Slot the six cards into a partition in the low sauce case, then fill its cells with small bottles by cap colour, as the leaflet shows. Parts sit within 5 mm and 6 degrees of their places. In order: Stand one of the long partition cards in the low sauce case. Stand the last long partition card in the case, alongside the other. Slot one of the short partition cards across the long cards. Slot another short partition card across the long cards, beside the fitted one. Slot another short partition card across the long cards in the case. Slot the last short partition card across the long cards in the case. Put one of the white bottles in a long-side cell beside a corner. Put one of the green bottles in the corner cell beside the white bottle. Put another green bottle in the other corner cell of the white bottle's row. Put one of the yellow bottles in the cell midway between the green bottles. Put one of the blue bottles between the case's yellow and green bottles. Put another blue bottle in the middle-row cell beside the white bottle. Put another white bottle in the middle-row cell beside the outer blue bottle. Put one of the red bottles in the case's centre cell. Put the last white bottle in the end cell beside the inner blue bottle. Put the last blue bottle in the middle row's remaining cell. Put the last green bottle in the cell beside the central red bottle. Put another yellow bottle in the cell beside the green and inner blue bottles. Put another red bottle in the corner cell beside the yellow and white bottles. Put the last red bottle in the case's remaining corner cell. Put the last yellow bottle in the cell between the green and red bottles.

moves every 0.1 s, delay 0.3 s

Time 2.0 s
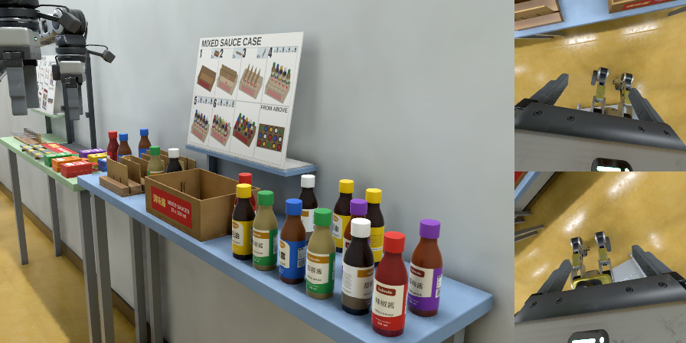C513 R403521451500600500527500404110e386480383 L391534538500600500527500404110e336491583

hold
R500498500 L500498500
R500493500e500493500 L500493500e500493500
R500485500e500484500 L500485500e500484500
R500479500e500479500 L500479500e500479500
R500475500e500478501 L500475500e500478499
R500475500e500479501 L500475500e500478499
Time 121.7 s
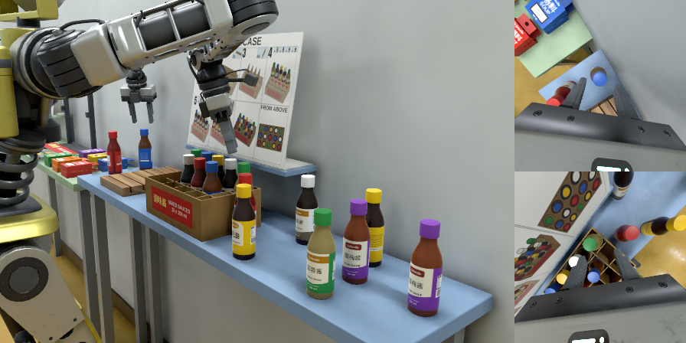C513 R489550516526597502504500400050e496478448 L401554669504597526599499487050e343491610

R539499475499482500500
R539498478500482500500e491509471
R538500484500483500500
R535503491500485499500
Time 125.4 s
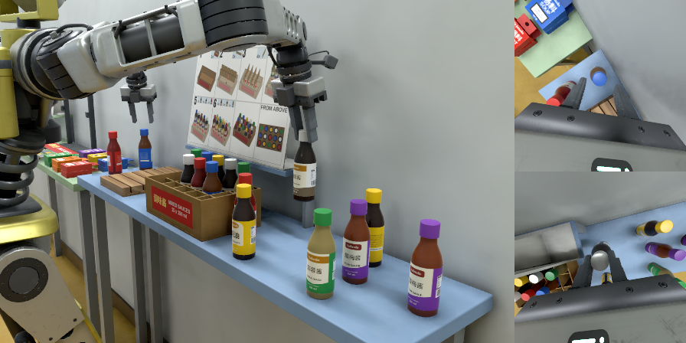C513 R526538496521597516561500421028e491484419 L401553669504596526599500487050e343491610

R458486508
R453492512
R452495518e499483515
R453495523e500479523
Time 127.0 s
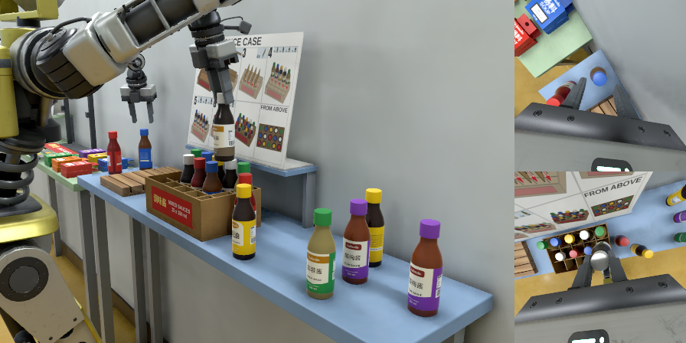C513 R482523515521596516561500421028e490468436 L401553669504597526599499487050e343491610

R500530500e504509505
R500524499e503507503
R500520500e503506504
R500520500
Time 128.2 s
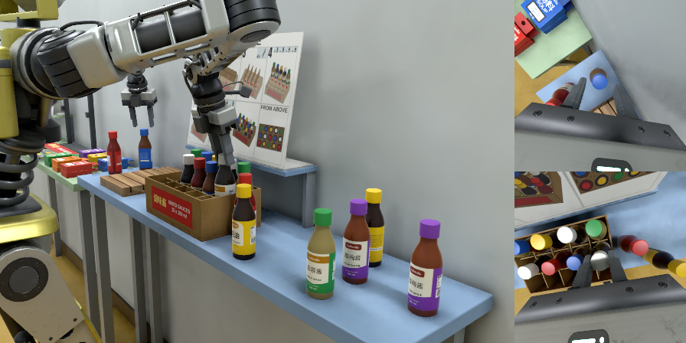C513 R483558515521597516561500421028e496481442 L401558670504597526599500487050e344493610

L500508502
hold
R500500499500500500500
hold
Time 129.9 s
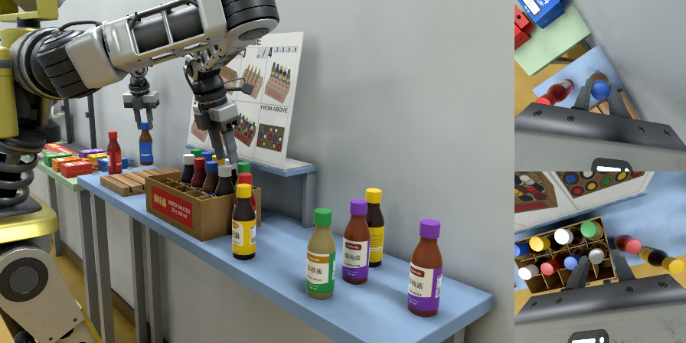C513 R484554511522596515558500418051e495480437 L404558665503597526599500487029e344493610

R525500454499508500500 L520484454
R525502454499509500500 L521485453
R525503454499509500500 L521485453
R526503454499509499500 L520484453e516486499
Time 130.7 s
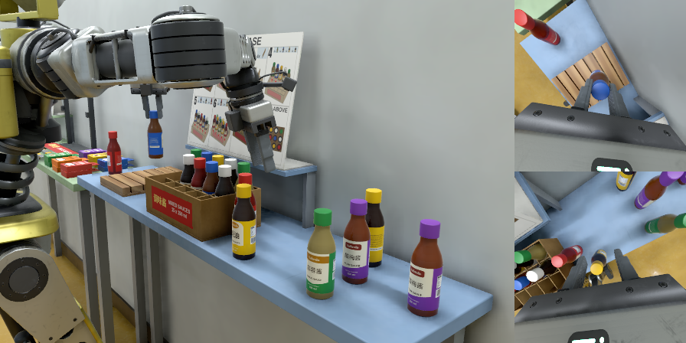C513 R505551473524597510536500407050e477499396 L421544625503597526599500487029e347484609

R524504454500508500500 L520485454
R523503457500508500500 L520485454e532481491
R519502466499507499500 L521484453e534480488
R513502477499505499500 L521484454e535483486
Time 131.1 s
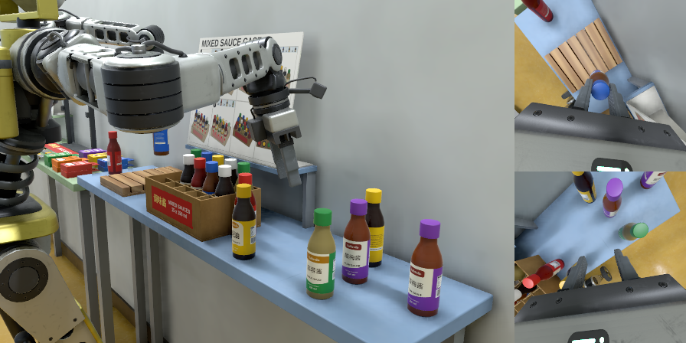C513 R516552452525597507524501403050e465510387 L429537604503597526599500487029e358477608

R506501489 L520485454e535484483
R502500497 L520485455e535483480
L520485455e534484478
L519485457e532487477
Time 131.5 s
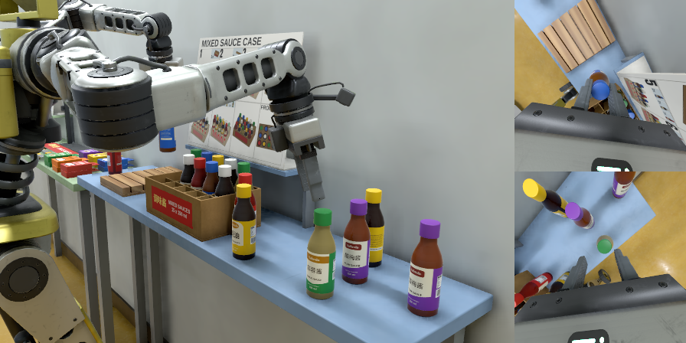C513 R524554437526597504514500401050e459513385 L438531584503597526599500487029e373470602

L514489466e524490480
L510492477
L505496489
L501498497
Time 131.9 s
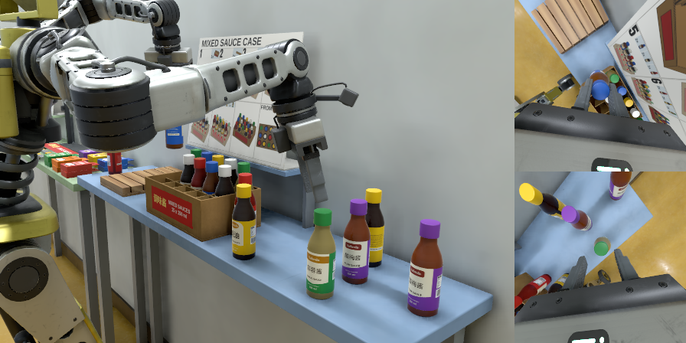C513 R524554436526596504513500401050e459513384 L446525564503597526599500487029e387463593

hold
hold
L500510500
L500522499
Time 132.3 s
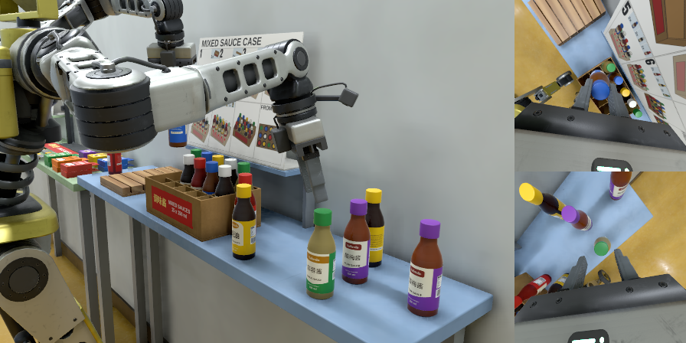C513 R524554436526596503513500401050e459514384 L449523558503597526599500487029e392461589

L500532500
L501535500
L500531499
L500524499
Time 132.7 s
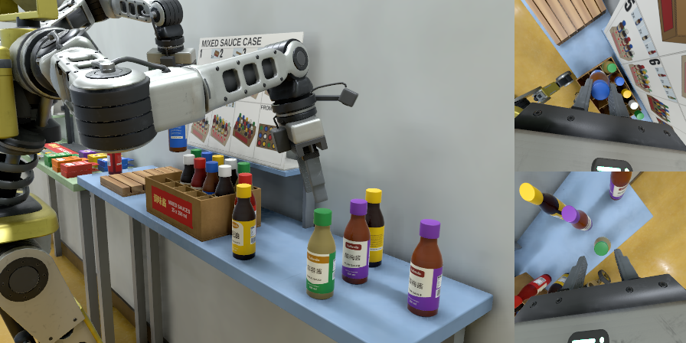C513 R524554436526596504513500401050e459514384 L449527558503597526599500487029e393463590

L500519500
L499519500
L499521500e506507499
R500501499 L500523500
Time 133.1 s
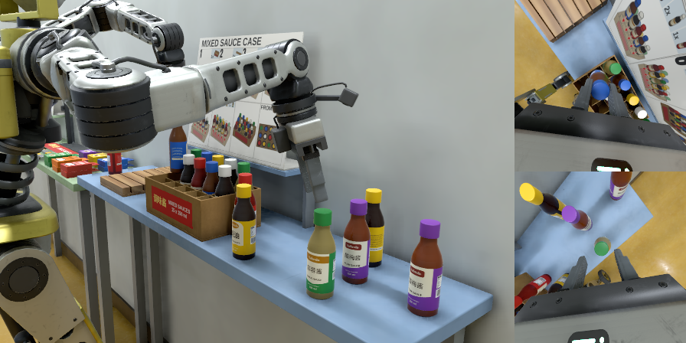C513 R524554436526596504513500401050e459514384 L449541558503597526599500487029e397469591

R503508499 L500525500
R506516499 L499526499
R506519500 L500524499
R505519500 L500520500
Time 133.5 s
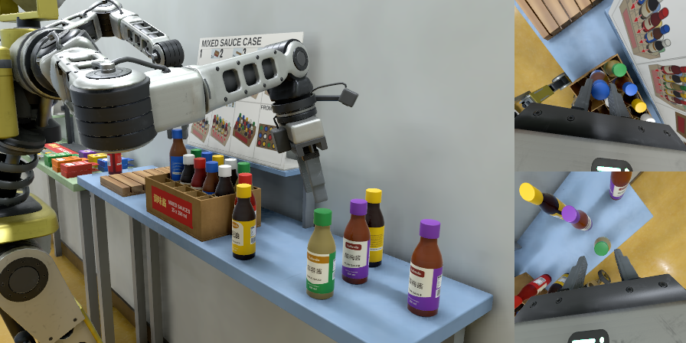C513 R524554436526596504513500401050e459514384 L449551558503597526599500487029e399473591

R504517500 L500513500
R504514500 L500508500
R502508500 L500503500
hold
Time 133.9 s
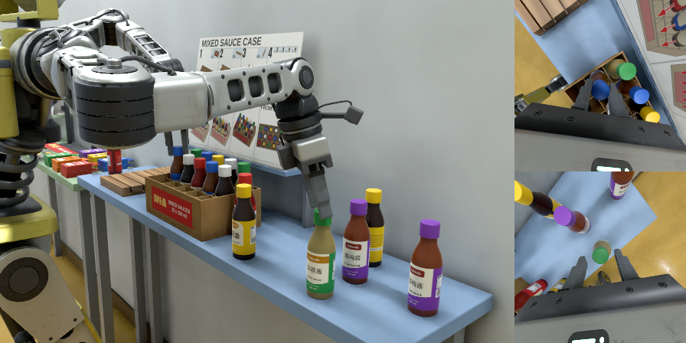C513 R527561436526597503513500401050e460513385 L449561558503597526599500487029e402479591

hold
hold
R500500500
R500500500500500500460 L500500500500500500513
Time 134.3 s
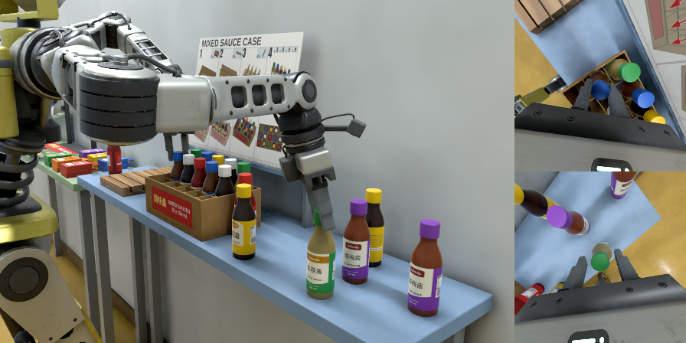C513 R528565436526596503513500401050e461512385 L449564558503597526599500487029e403480591

R500500500500500501460
R500500500500500501470
R500500500500500500500
R499493500e499503500 L500494500
R500480500e501503501 L500484500
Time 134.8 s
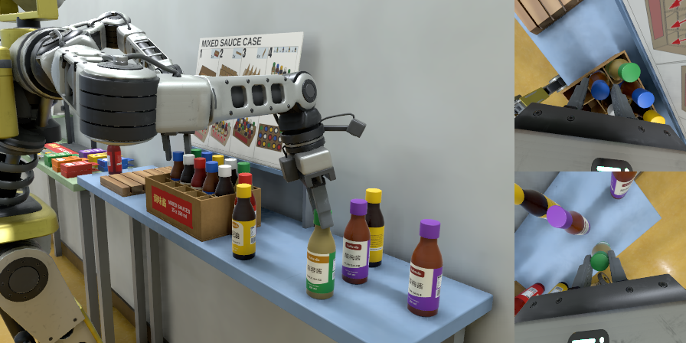C513 R528565436526597504513500401028e461512385 L449564558503597526599500487042e403480591

R499464502e503501502 L497477503
R497451505e506497503 L492476510500501500500
R493446510e510493505 L485480520500502500508
R488447515e513489506 L476487531500503500500
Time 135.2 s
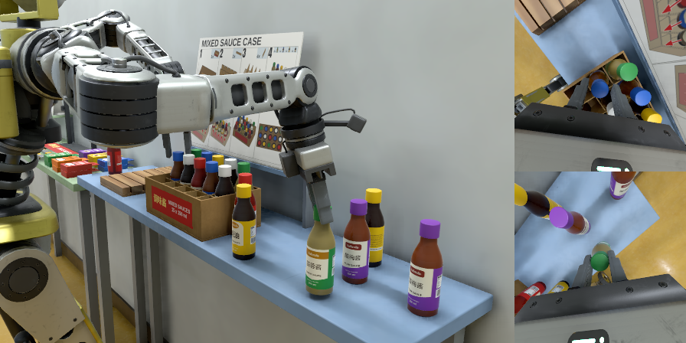C513 R528562436525597504513500401028e461513385 L449561558503597526599500487042e402478591

R484451521e516487509 L470493539500503500500
R478456527 L468497541500503500500
R474463533 L468500541500503501500e450503518
R470472537 L468501541501503501500e449506514
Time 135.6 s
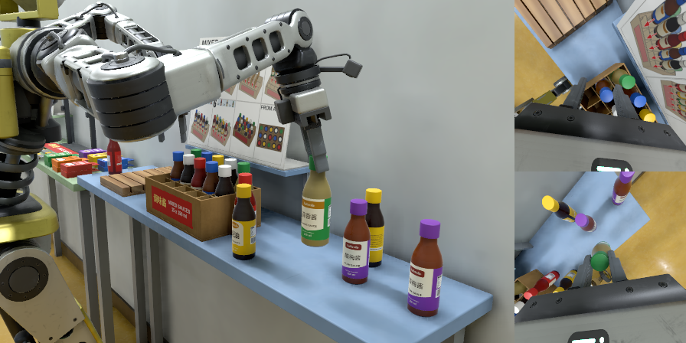C513 R525540440526597504513500401028e465510387 L443552566504597526599500484050e390474597

R468480540 L469501541501503500500e448510511
R466486542 L469501541500503500500e446513508
R465492544 L469501541500503500500
R465495544 L468501541500503500500e447526501
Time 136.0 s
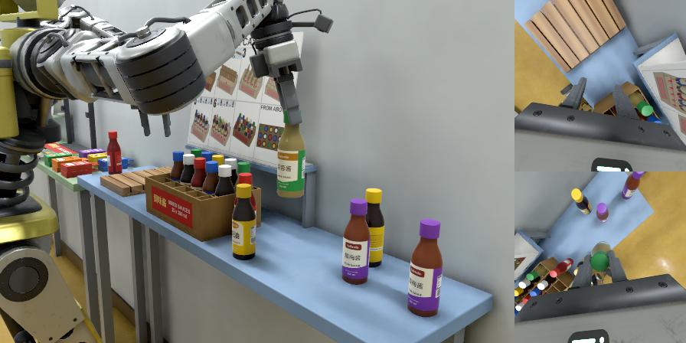C513 R514524454526597503513500401028e473502392 L429552584505597525598500480050e368476606

R465497544 L468501541501503501500
R464497544e517465537 L468501542501503501500
R464498544e514464542 L469501541500503500500e460525491
R465497544e512465547 L469501541500503500500
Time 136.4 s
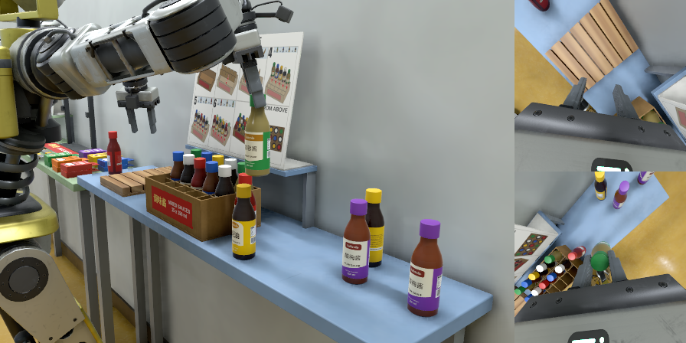C513 R499520472526597503513500401028e481490402 L416552602507597525597499475050e344484608

R465497544e508467552 L468501541501503500500
R465498544e504469555 L469501541501503500500
R464499545e499472558 L469501541500503501500
R464499545e494475559 L469501542500503500500
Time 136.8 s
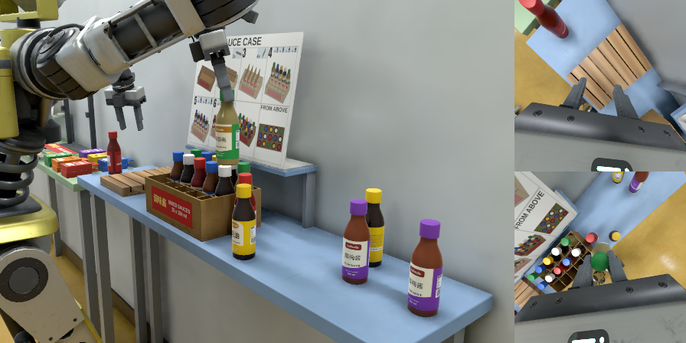C513 R484519491526596503513500401028e488475420 L402553621508597524596500470050e326494605

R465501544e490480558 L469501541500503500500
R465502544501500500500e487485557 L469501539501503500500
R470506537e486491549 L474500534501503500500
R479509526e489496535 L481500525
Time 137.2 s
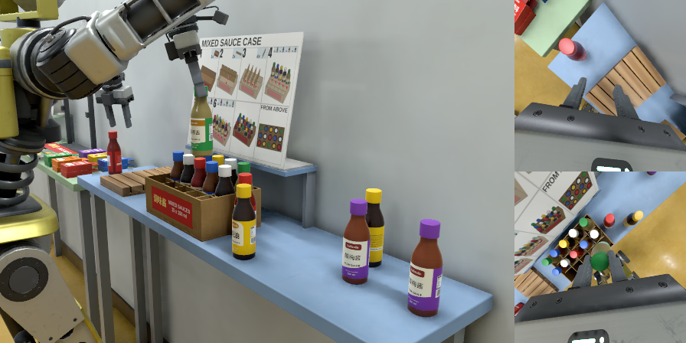C513 R469519510526596503513499401028e488462445 L389553639509597524594500466050e316500600

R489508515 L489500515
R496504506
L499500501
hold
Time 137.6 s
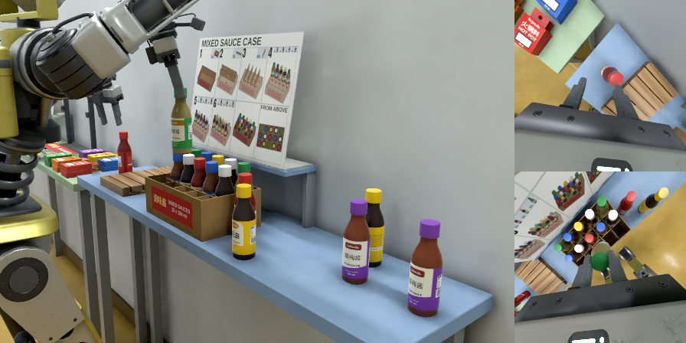C513 R457521526526596503513500401028e483458465 L377553654510597524593499462050e314502598

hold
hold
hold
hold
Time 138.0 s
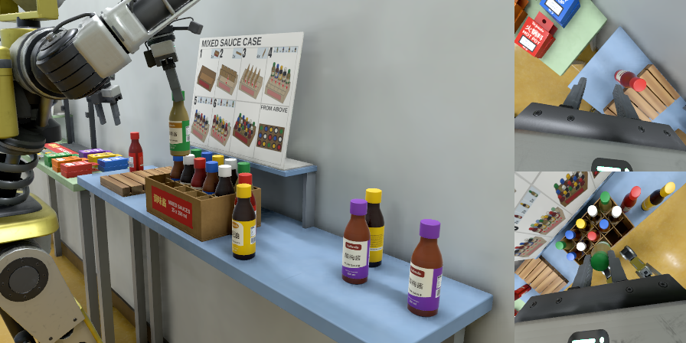C513 R456523527526596504513500401028e483458467 L376553655510597524593500462050e314502598

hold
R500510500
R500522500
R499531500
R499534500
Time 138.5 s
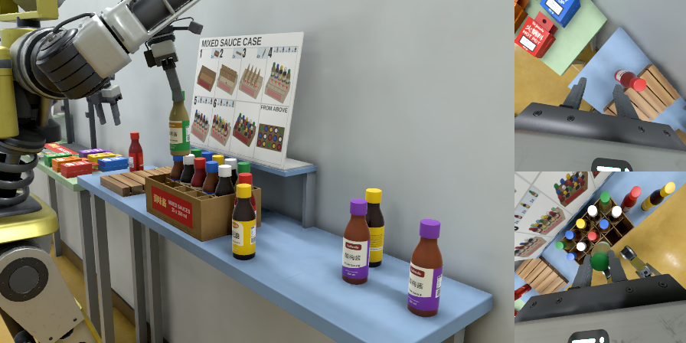C513 R456523527526596504513500401028e483458467 L376553655510597524593500462050e314502598

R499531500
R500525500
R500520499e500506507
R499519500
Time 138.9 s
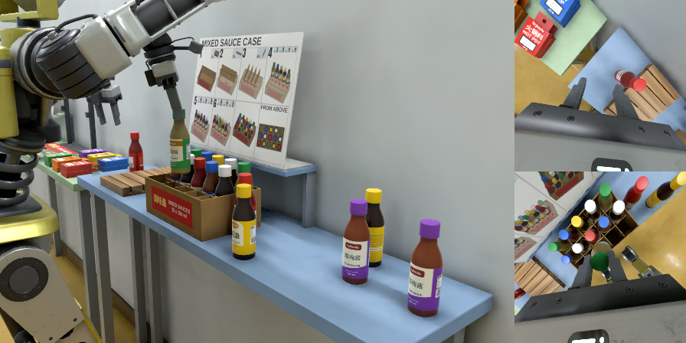C513 R456535527526596504513500401028e485463471 L376553655510597524593500462050e314502598

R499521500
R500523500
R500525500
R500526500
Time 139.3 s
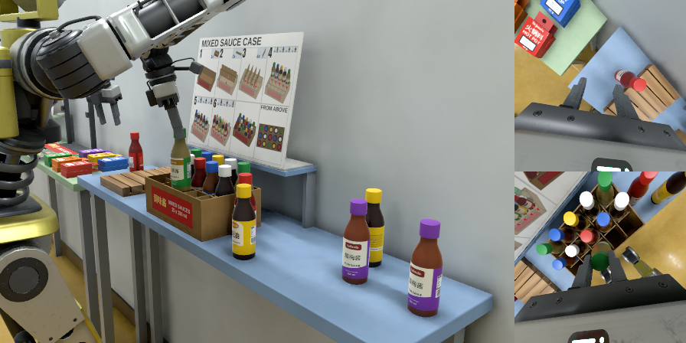C513 R455545527526596504513500401028e486467475 L376553655510597524593500462050e314503598

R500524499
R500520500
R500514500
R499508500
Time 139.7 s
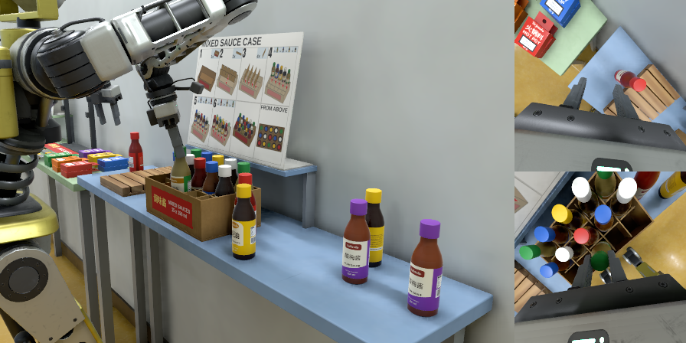C513 R456557527526596504513500401028e487473479 L376553655510597524593500462050e314503598

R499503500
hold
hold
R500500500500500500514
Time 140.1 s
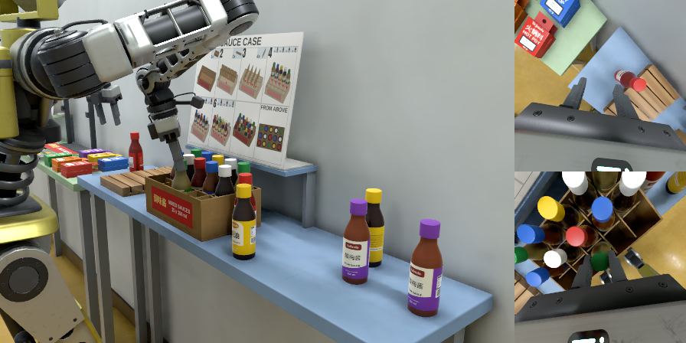C513 R456564527526596504513500401028e488477482 L376553655510597524593500462050e314502598

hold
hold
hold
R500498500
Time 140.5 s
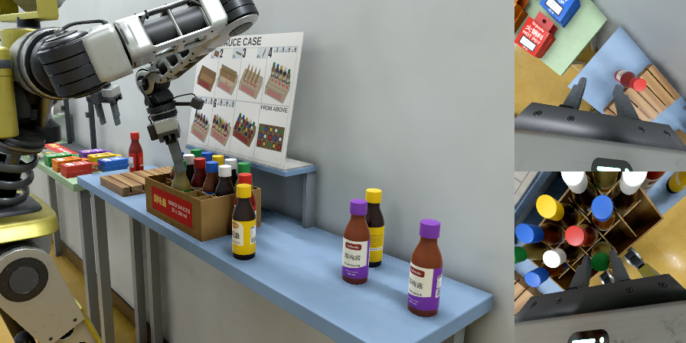C513 R455564527526596504513500401042e488477482 L376553655510597524593500462050e314502598

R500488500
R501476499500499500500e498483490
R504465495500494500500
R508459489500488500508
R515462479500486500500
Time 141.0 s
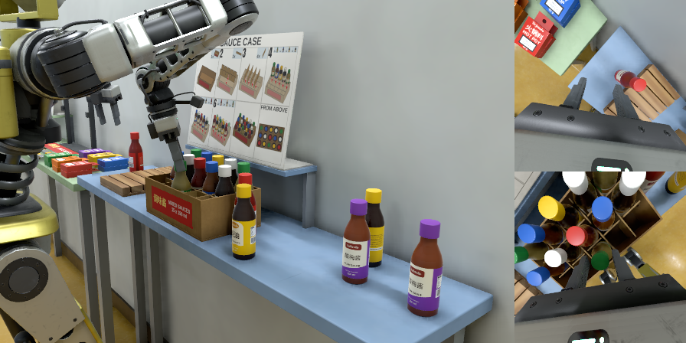C513 R455562527526596504513500401042e488476481 L376554655510597524593500462050e314502598

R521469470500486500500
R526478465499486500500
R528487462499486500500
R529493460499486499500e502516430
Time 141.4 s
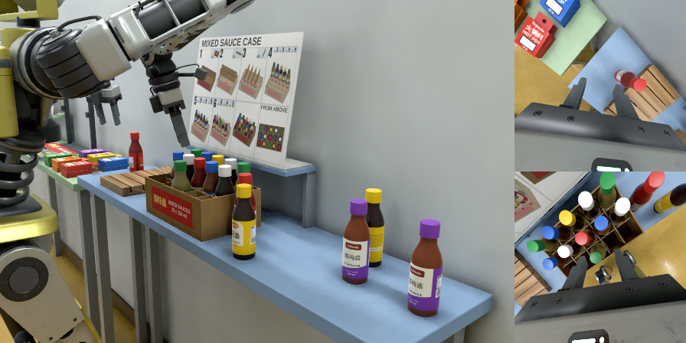C513 R459546522525596508528501404050e489467466 L376554655510597524593500462050e314502598

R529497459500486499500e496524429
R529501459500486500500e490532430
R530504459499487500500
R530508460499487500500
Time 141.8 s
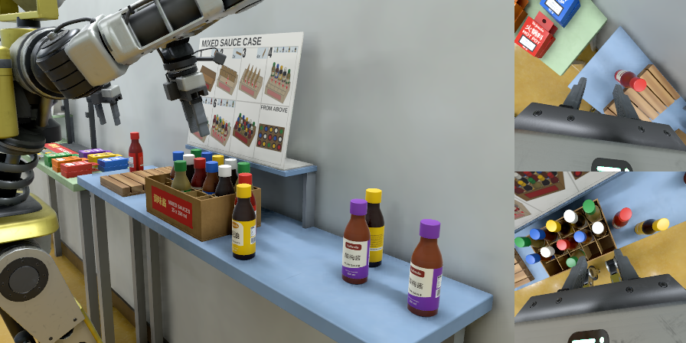C513 R471539506523596513548500412050e492471437 L376554655510597524593500462050e314503598

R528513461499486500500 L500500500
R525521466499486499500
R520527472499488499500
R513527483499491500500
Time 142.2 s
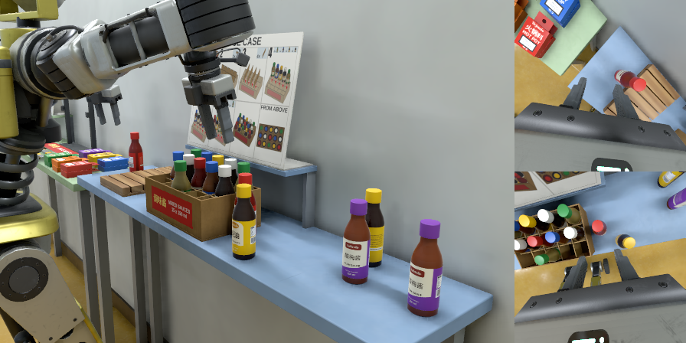C513 R483540488520596518565501424050e485488407 L376553655510597524593500462050e314502598

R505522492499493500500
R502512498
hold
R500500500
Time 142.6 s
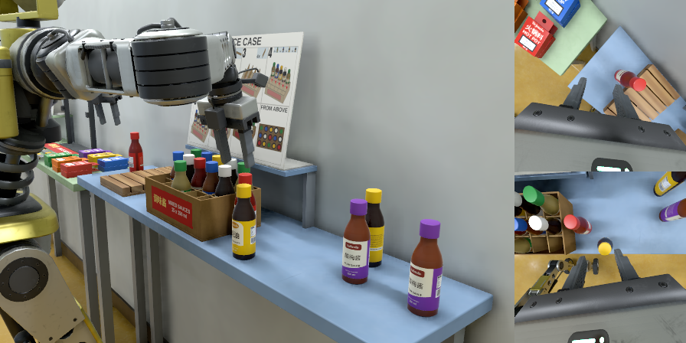C513 R491550476516597521578501437050e474502393 L376553655510597524593500462050e314502598

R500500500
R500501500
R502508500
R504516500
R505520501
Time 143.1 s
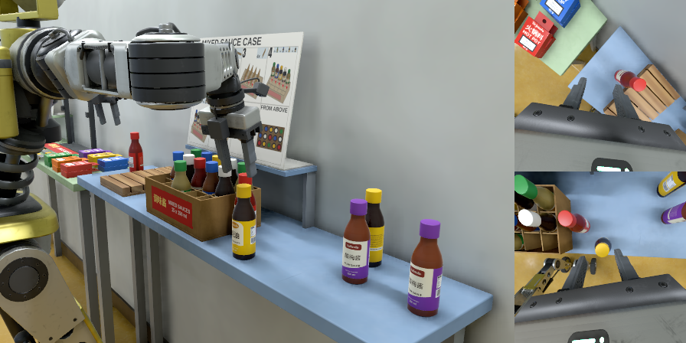C513 R492553475516597521579500439050e473503393 L376553655510597524593500462050e314502598

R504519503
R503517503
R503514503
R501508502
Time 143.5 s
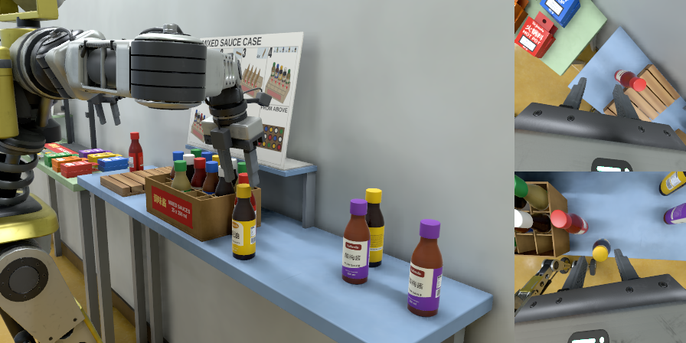C513 R493559476516597521579500439050e474503393 L376553655510597524593500462050e314502598

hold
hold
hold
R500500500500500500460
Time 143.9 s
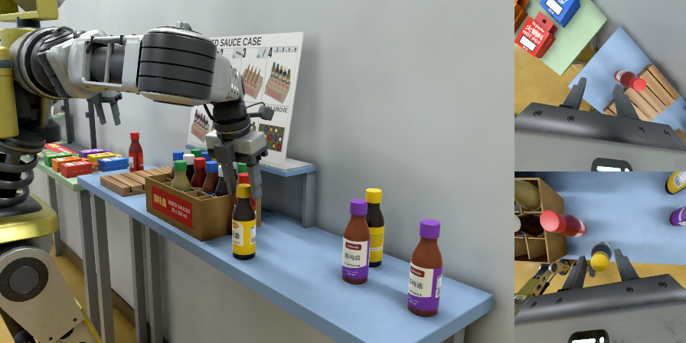C513 R494565477516597520579500439050e476502395 L376553655510597524593500462050e314502598

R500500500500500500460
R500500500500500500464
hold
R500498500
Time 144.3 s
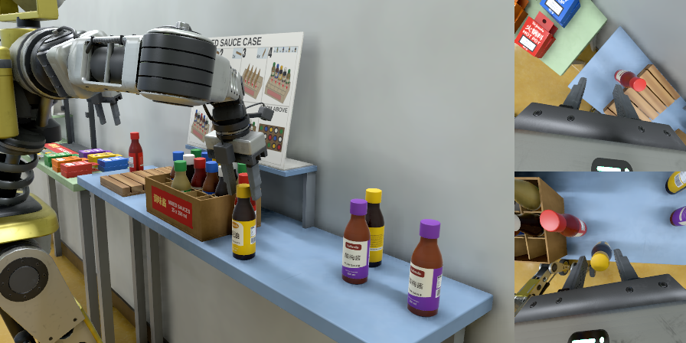C513 R494565477516597521579500439036e476502395 L376553655510597524593500462050e314502598

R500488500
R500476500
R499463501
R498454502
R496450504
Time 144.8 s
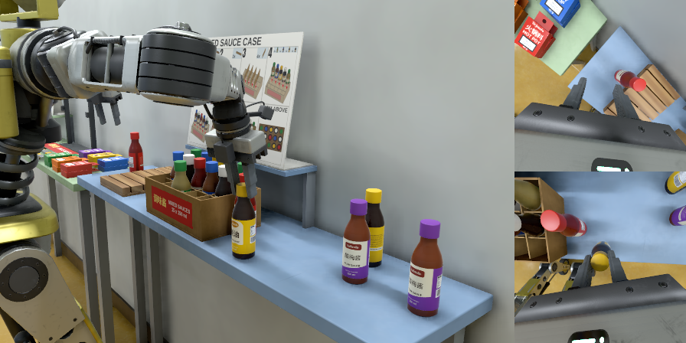C513 R494563477515597520579500439028e475502395 L376553655510597524593500462050e314502598

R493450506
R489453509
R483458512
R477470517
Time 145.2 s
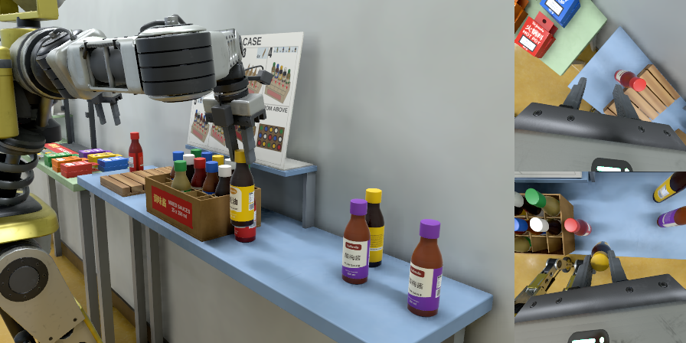C513 R493545477515597520579500439028e476500395 L376553655510597524593500462050e314502598

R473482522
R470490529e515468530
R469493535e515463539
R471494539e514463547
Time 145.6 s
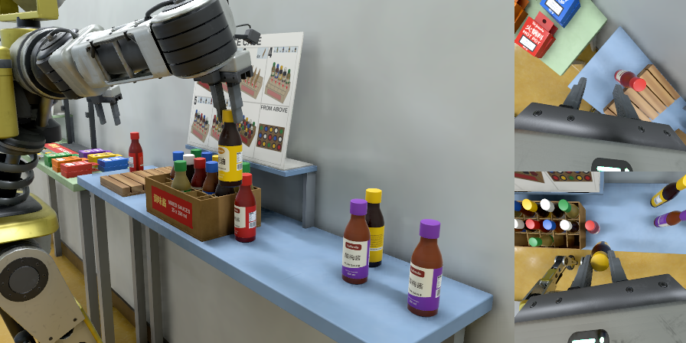C513 R486528483516597520579500439028e481492401 L376553655510597524593500462050e314502598

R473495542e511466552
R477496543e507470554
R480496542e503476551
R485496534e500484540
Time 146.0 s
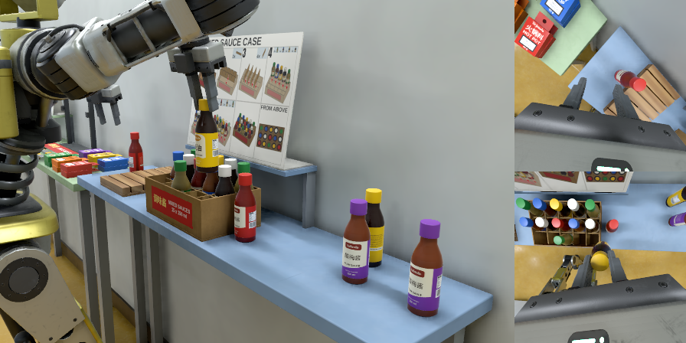C513 R473524497516597520579499439028e488477418 L376553655510596524593500462050e314502598

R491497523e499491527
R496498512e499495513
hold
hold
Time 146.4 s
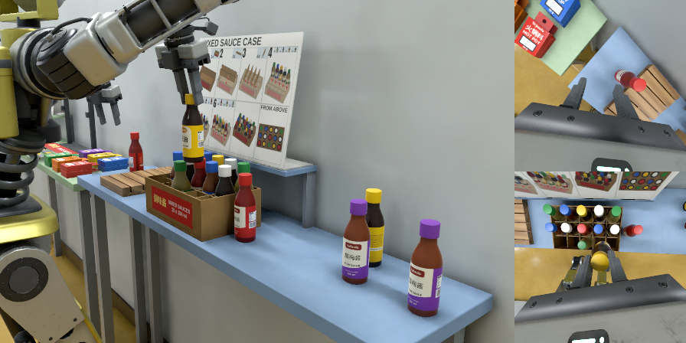C513 R464523514516597520579499439028e490466440 L376554655510597524593500463050e314502598

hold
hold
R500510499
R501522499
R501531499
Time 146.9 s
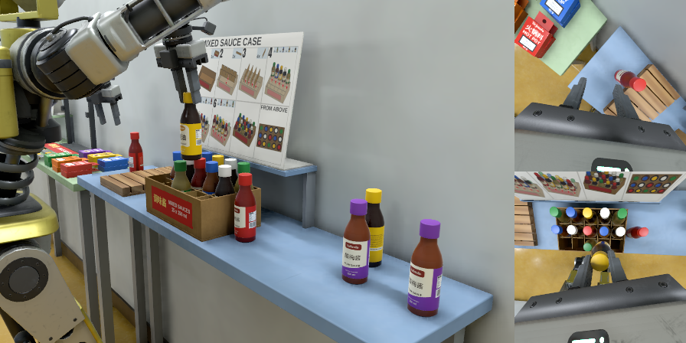C513 R463523517516597521579500439028e490465443 L376553655510597524593500462050e314502598

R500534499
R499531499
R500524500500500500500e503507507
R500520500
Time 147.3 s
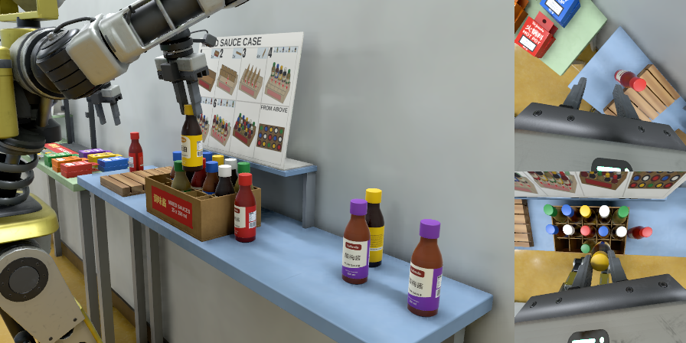C513 R464531517516597521579500439028e492468444 L376553655510597524593500462050e314502598

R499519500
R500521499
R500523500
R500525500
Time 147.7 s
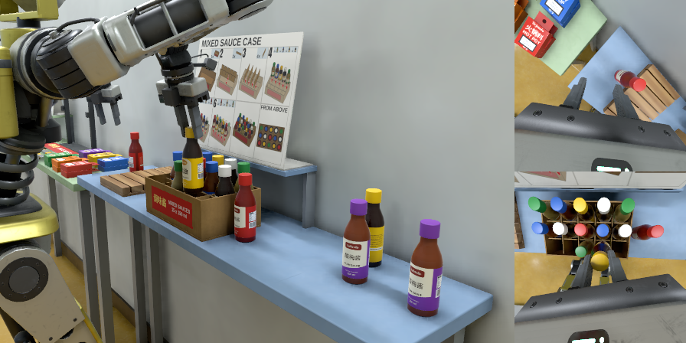C513 R464543517516596521579500439028e494473447 L376553655510597524593500462050e314502598

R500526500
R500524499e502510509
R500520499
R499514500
